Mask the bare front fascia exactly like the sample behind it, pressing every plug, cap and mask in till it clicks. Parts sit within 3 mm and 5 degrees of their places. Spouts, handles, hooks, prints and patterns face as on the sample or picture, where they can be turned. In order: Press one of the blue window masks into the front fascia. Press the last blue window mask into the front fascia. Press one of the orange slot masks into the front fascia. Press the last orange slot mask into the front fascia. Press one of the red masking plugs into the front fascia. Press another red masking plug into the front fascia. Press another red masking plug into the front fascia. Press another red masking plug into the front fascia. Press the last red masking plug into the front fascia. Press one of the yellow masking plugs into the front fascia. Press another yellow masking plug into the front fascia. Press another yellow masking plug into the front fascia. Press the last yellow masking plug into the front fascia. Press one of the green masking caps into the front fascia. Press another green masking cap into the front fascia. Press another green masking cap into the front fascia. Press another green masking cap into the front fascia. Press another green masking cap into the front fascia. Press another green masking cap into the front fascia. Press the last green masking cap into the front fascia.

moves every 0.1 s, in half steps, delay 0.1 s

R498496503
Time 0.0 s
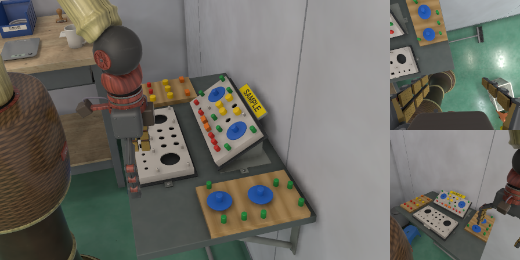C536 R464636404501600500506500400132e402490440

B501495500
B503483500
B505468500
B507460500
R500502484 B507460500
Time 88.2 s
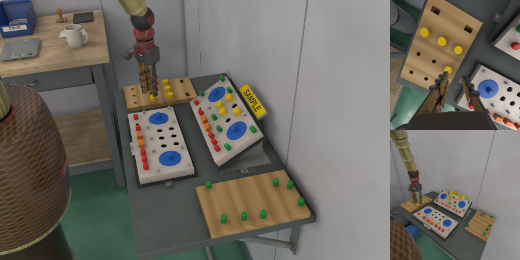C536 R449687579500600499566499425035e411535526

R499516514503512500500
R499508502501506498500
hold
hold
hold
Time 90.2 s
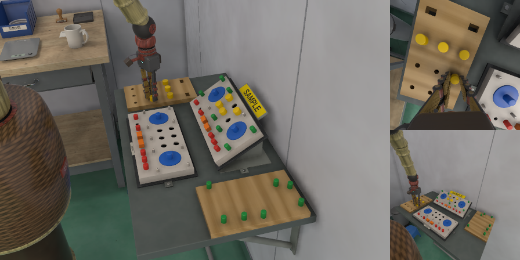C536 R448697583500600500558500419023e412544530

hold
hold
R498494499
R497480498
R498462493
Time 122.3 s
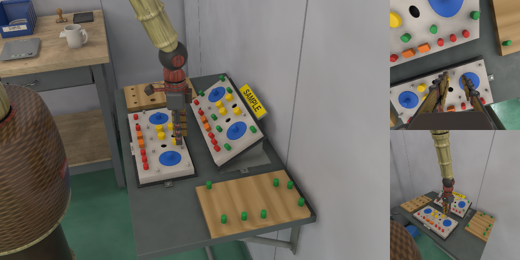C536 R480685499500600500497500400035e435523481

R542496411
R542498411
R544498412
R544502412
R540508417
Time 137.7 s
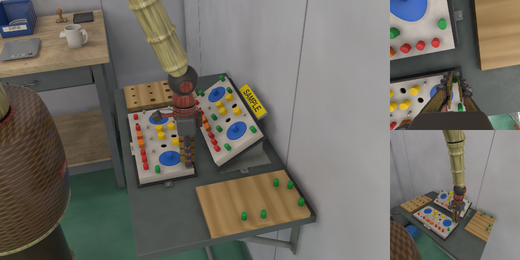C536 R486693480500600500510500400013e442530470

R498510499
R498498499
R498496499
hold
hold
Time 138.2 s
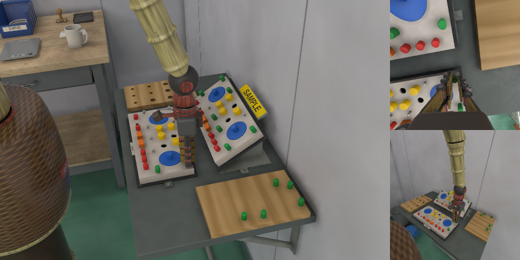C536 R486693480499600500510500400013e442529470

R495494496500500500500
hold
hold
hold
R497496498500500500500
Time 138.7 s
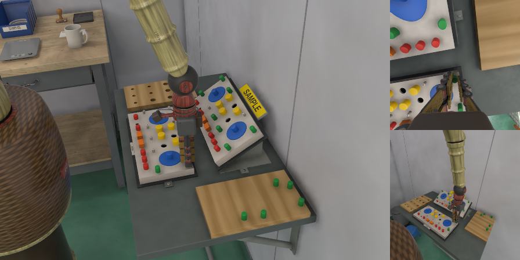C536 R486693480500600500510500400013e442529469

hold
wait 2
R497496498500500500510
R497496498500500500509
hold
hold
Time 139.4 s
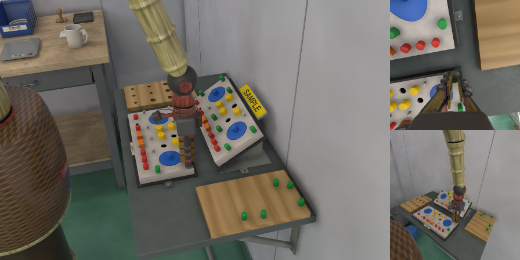C536 R486693480500600500510500400014e442529469

hold
hold
R498492499
R500476497
R505462494
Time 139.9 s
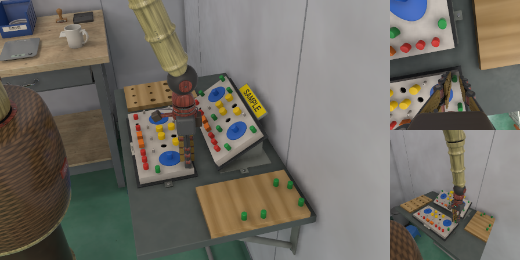C536 R485692480500600500510500400022e441529469

R518458474
R534464450500500500504
R550476430
R560486418
R564492410
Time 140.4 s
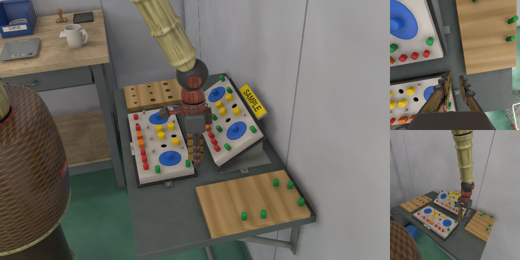C536 R494684469500600500510500400022e441524462

R564496410
R564496410
R564498410
R564502410
R560508415
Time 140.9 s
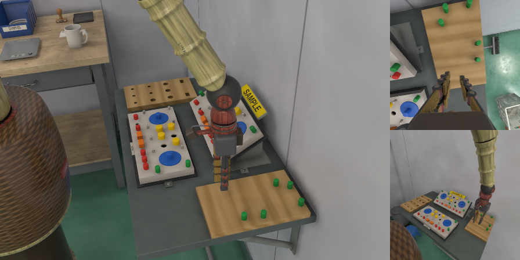C536 R512684444500600501510501401026e448530448

R553516427
R539522444
R522524466
R511518483
R502510494
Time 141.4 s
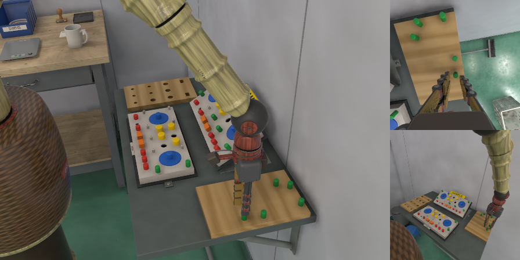C536 R524690429500600500510500401026e454541438

hold
hold
hold
R499496502
hold
R498496503
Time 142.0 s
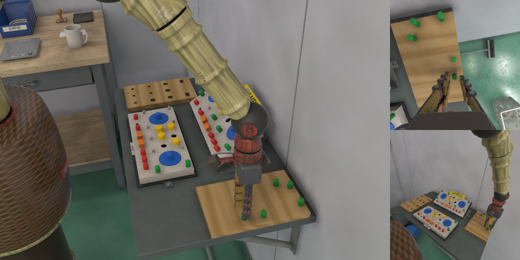C536 R524691428500600500510500401026e455542437

R498496503
hold
hold
R497500500
R497512500
R497524500
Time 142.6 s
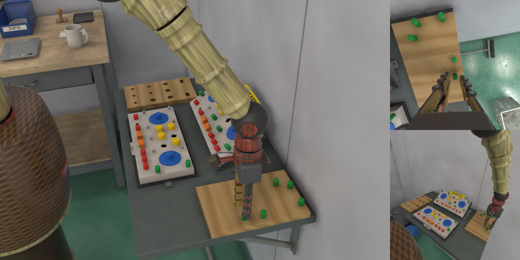C536 R524691429500600500510500401026e455542437

R497522500
R497512500
R497502500
hold
hold
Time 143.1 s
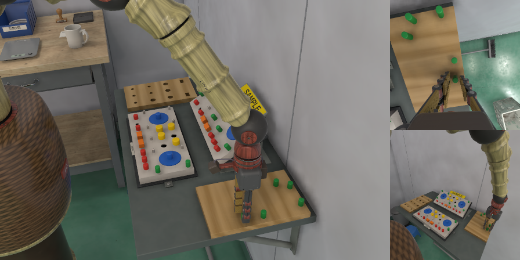C536 R524696429500600500510500400026e456546437

R500496500500500500474
hold
hold
hold
hold
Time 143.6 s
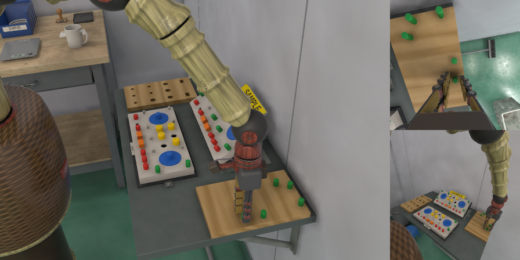C536 R524696429500600500510500400024e456546437

hold
hold
hold
hold
R497496500
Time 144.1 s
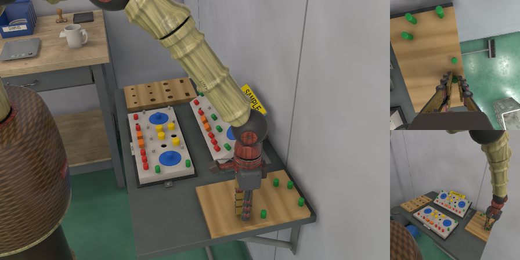C536 R524696429500600500510500400013e456546437

R496488502
R492472504
R483458515
R468454531
R454458545
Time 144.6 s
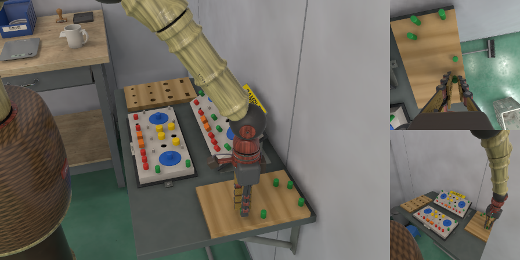C536 R523691430500600500510500400013e454541438

R440462560
R431470571
R428478575
R425486576
R423492574
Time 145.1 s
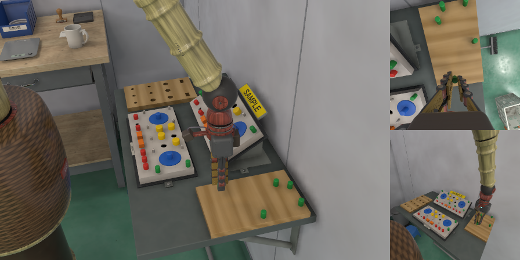C536 R507683447501600499510499400013e446528448

R425496576
R425498576
R423498574
R424498573
R424498573
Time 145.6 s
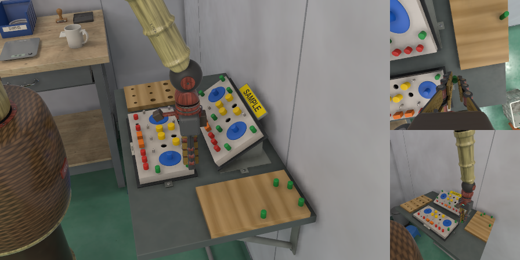C536 R489682466501600499510499400013e438520461

R426496574
R423498574
R425502576
R431506568
R441512555
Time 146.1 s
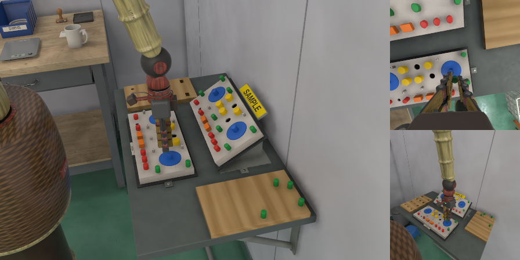C536 R467683489501600499510499401013e429517475

R459516539
R474520523
R487516510
hold
hold
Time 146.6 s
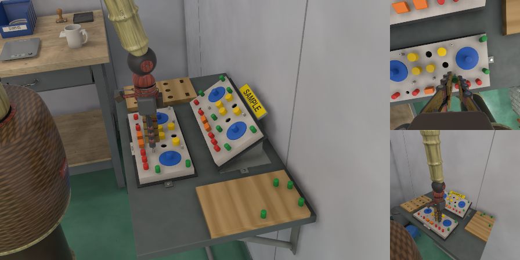C536 R457687499500600500510500401013e427520484

hold
hold
hold
hold
R498498496
hold
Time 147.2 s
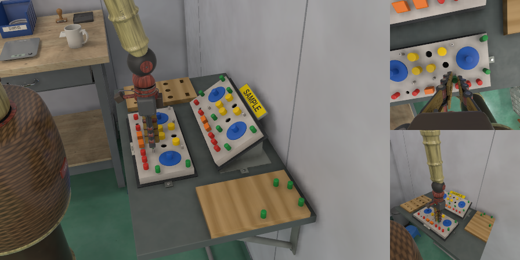C536 R457688499500600500510500400013e427520484

hold
hold
R500500497
R501506498
R500516497
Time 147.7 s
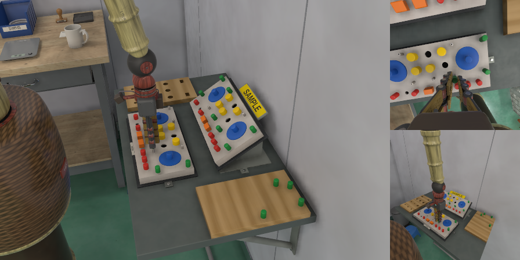C536 R457688498500600500510500401013e427520483

R500522497
R498530499
R498534499
R497524498
R498520499
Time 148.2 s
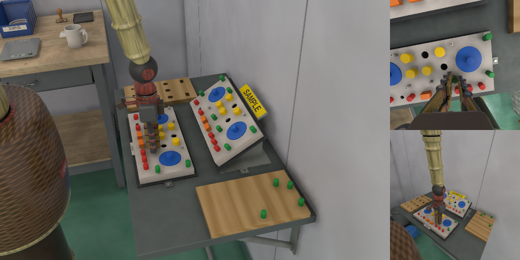C536 R457693498500600500510500400013e430525485

R498508499
R498496499
R497492498
hold
hold
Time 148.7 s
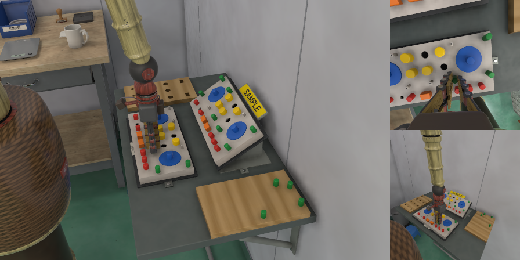C536 R457693498500600500510500400013e429524485

R495494496
hold
hold
hold
R495494496500500500510
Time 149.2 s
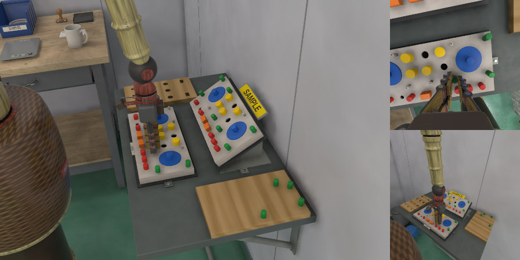C536 R457693498500600500510500400013e429524485

R495494496500500500509
hold
hold
hold
hold
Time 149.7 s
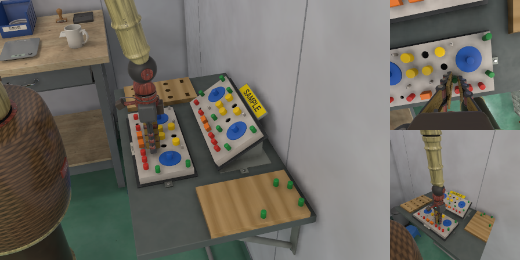C536 R457693498501600500510500400014e429524485

hold
hold
R500492500
R501474498
R508456496
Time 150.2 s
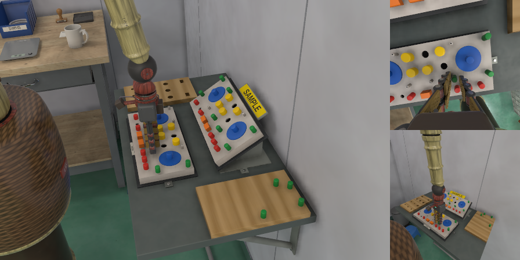C536 R457692498500600500510500400022e429524484

R521446489
R541446481500500500504
R564452471
R584460465
R592470461
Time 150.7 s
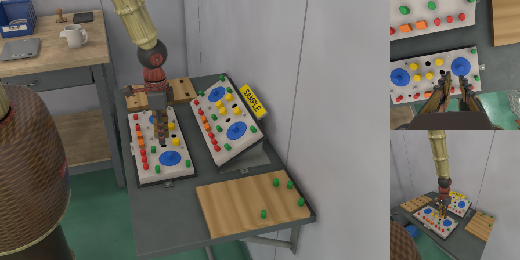C536 R468679494500600500510500401022e427515478

R594480459
R595488458
R595492458
R595494458
R595496458
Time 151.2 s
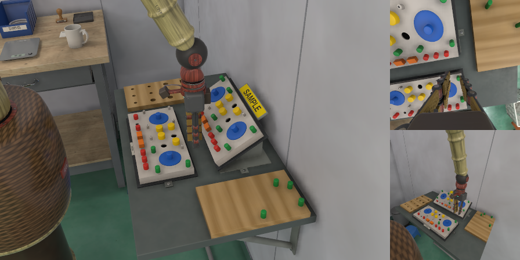C536 R492676484500600500510500401026e437519470

R595498458
R596498459
R596498459
R595502458
R595508458
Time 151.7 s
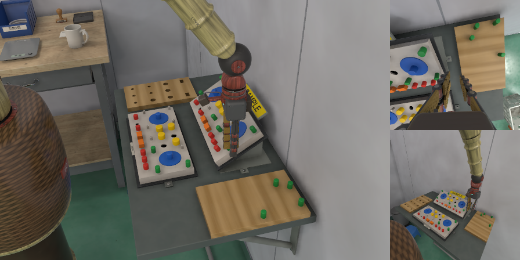C536 R521676472499600500510500401026e448529463

R592516458
R591526460
R580536464
R564540471
R542540479
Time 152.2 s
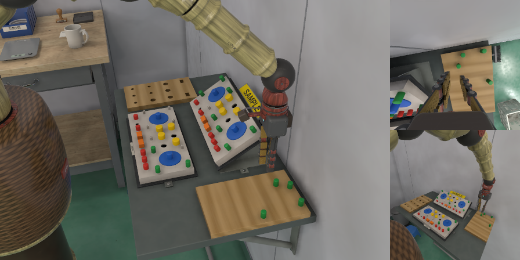C536 R544682462499600500510500401026e460549457

R521532489
R505522497
R500508500
hold
hold
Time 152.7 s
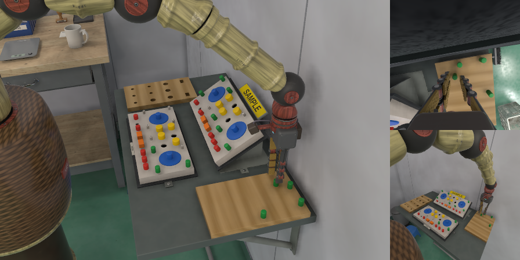C536 R550691460500600500510500401026e464559455

hold
R497514498
R496526499
R496526499
R500510500
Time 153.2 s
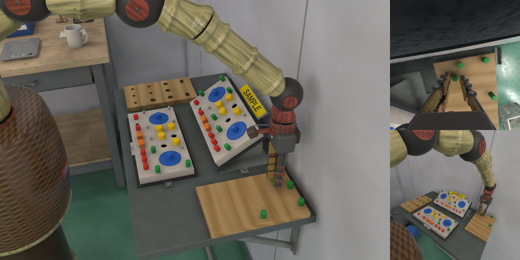C536 R550695460500600500510500401026e465562455

R497502498
hold
hold
R498496499500500500474
R498496499
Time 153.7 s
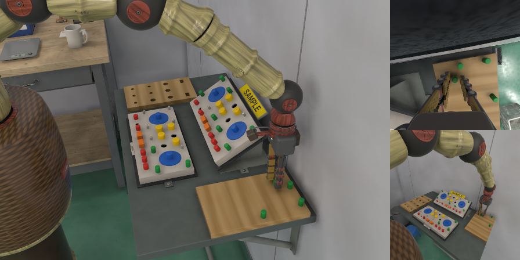C536 R550696460500600500510500401026e465563455

hold
hold
hold
hold
hold
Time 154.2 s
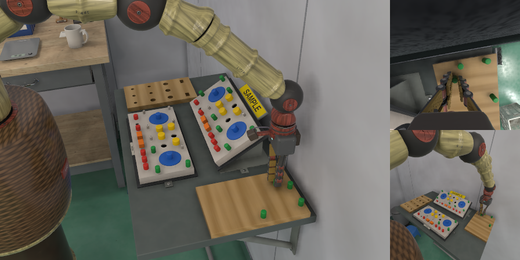C536 R550696460500600500510500401014e465564455

hold
hold
hold
R497494498
R496478499
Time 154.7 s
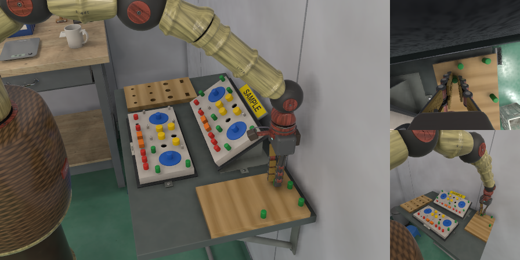C536 R550696460500600500510500401013e465564455

R494460501
R484444508
R468440515502498501500
R449436526
R430442537500496503500
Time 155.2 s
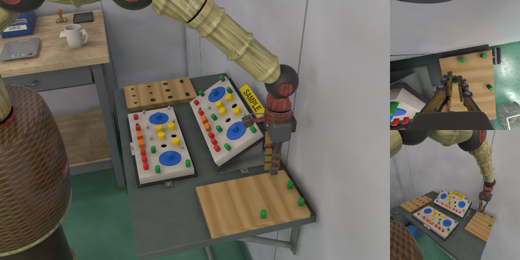C536 R547686462501600500511500401013e462553456

R418450545499496502500
R410460549
R407470549500498503500
R407478549500496503500
R406484548
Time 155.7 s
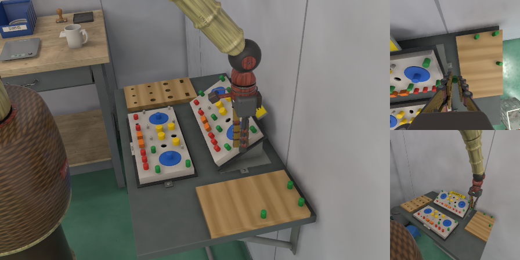C536 R523674475501600500514500401013e450531463

R405488549502496501500
R405492552
R405496552502498501500
R403498551500496503500
R405498549
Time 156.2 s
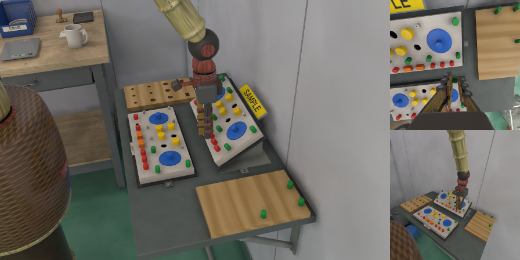C536 R498673490501600500516500401013e438520471

R406498551502498501500
R405502549502498501500
R406506551500496500500
R406514551
R410524549502496501500
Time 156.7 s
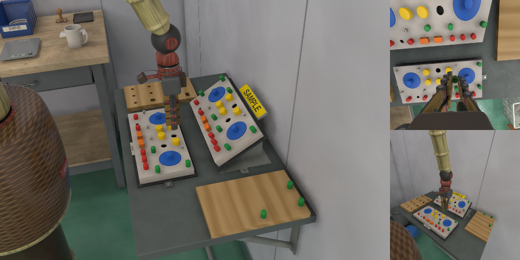C536 R473674504501600499520499402013e427514481

R414534544
R430540537502498501500
R449542526502498501500
R472538513502498501500
R486528504
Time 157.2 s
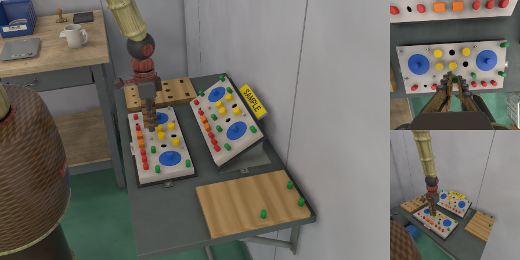C536 R455683514500600499522499402013e421518492

R494514501
hold
hold
hold
hold
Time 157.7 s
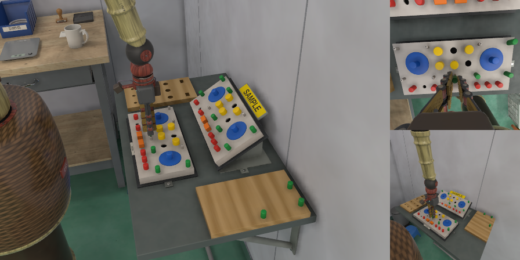C536 R453688515500600500522500402013e422521494

R500500497
R500506497
R498514496
R497522498
R497530498
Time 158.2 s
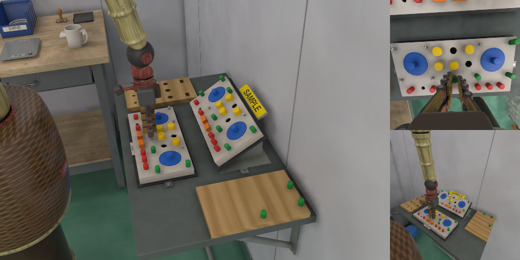C536 R454691515500600500522500402013e424523495

R498534499
R497522498
R497520498
R497508498
R497494498
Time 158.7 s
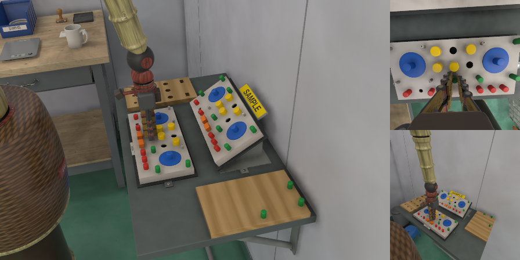C536 R454694515500600500522500402013e425526496

R497492498
hold
hold
R497492498500498500510
R497492498500498500509
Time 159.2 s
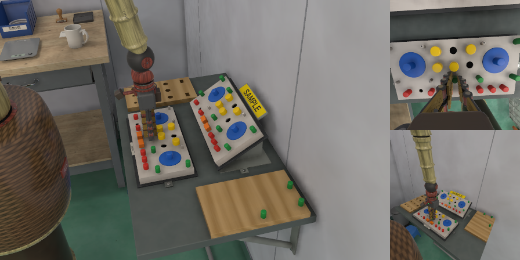C536 R454694515500600500522500402013e425525495

hold
hold
hold
hold
hold
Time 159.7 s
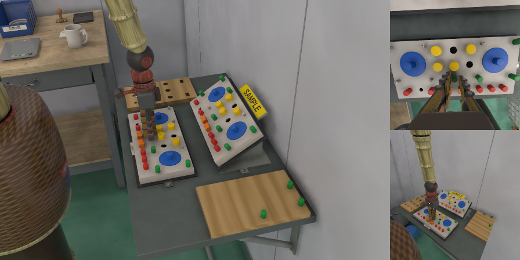C536 R453693515500600500523500403019e424525495

R501498498
R501488498
R500470497
R505454494
R516442487
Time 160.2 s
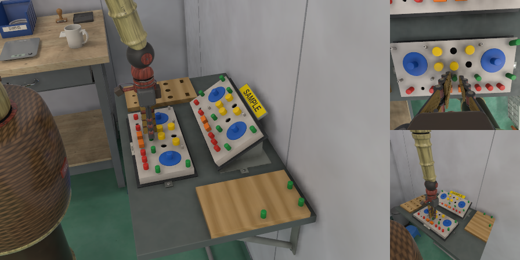C536 R454689515500600500523500403022e424523495

R536438477500500500504
R560442466
R576452456
R587460451
R589470448
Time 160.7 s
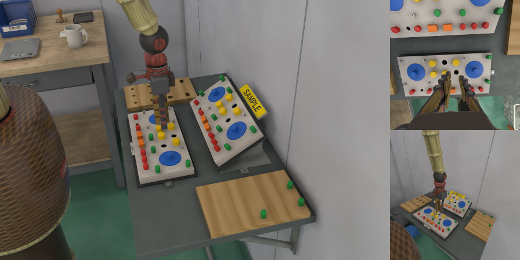C536 R468675507500600500523500403023e424514485

R589478448
R589484448
R592488448
R593494446
R592496445
